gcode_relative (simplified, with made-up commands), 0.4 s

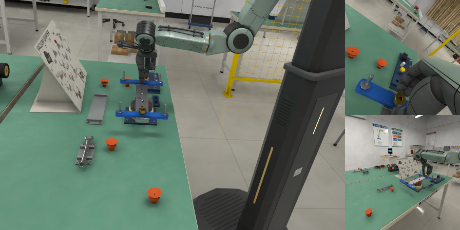R 442 357 919, 2 -3 -100, 78 -62 3, 34, tips 19 29 149, 31 82 150, 8 82 150, -13 50 74. Base. Camera -626 1004 1432, 69 -54 -48, -56 -82 11

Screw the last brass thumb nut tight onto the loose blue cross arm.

G91 G1 X0.8 Y-0.6 Z-0.3 A0.1 B-0.3 C27.8 S33.8
M100 (ring) 0.0 -1.5 2.0
